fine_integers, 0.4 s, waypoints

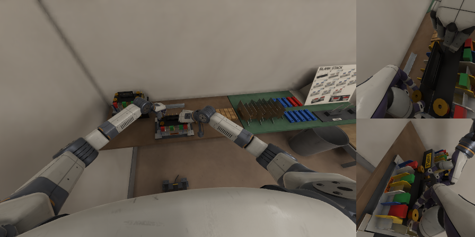R 569 -106 102, 42 -9 -90, 24 97 2, 10, tips 14 30 124, 16 65 125, 6 44 69, -10 41 61, -21 40 55. L 628 42 103, 1 0 -100, -72 69 -1, 10, tips 16 -29 124, 15 -65 125, 7 -44 69, -10 -40 61, -21 -39 55. Base. Head -7 53. Camera 124 -9 745, 59 -7 -80, -12 -99 0
56901,-10631,10241,3275,26740,-506,951,1414,2973,12400,1580,6469,12508,617,4380,6933,-952,4062,6123,-2084,4009,5526,62809,4219,10296,-12294,28791,-152,1022,1594,-2921,12417,1522,-6482,12517,672,-4404,6921,-995,-3977,6068,-2076,-3927,5483,0,0,0,-1189,9297

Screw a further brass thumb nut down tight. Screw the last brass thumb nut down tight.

57038,-10520,10344,10750,24905,-2081,0,1618,3778,12200,1677,5677,12314,617,4380,6633,-952,4062,5823,-2084,4009,5326,62890,4331,10382,-3715,31134,-321,0,1583,-3631,12215,1620,-5695,12317,672,-4404,6621,-1003,-4095,5857,-2076,-3927,5283,-11,5,4,-1191,9298
